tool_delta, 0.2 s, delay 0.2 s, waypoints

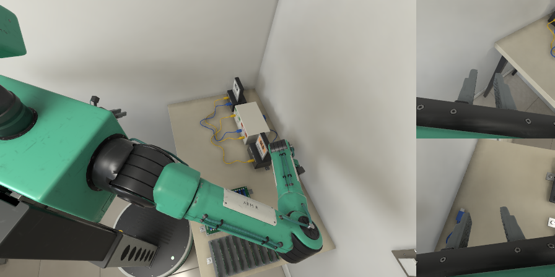R 373 886 291, 41 78 -48, -76 0 -65, 46. L -440 827 658, 42 57 71, 86 0 -51, 27. Base. Camera 1019, 0 85 52, 100 0 0

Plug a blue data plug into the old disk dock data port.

R469428543504499496500 L500500500500500500500 B500500500
